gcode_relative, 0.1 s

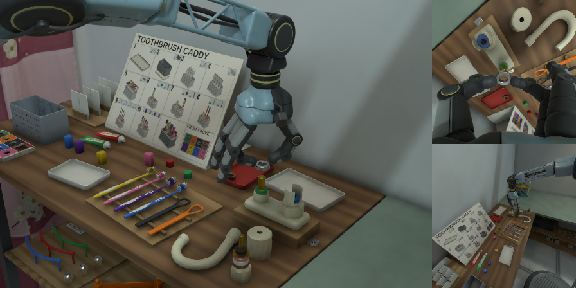R 844 -154 142, 0 0 -100, -98 18 0, 24, tips 0 -26 158, 30 95 177, 0 22 160, -30 95 176. Camera 347 -1058 683, 36 83 -44, 92 -40 0

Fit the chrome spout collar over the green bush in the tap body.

G91 G1 X0.0 Y0.1 Z-7.0 A0.0 B0.0 C0.0 S10.0
